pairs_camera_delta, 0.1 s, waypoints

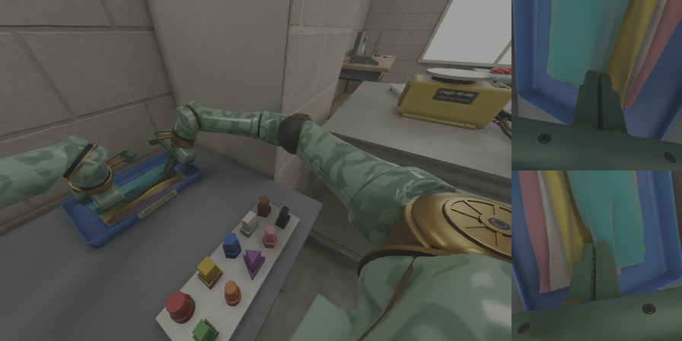R -295 -10 579, -57 64 51, -71 -70 9, 2. L -398 85 470, -38 49 78, 71 70 -9, 2. Base. Camera 417, 0 -77 -63

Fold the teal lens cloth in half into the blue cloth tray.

R: position x=+12 y=+14 z=+1 rotation rx=-1.8 ry=+1.6 rz=-1.8 grip=-2 | L: position x=+11 y=+15 z=+1 rotation rx=-1.7 ry=+1.5 rz=-1.9 grip=-2 | base forward=+0 left=+0 turn_left=+0.0
